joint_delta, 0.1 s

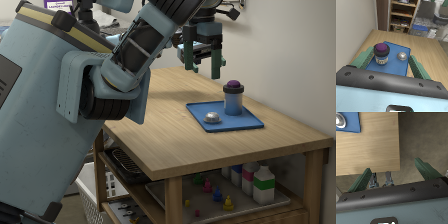R joints 24 135 43 123 -40 84 -127, 361 -237 228, 0 0 -100, 0 -100 0, 110. L joints 119 41 -76 82 -35 60 -74, 600 85 150, -5 -94 -33, -99 9 -11, 90. Torso joints 267. Base. Camera -386 -1380 543, 47 83 -30, 87 -50 -2

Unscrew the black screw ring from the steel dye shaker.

L459497518481528448512500
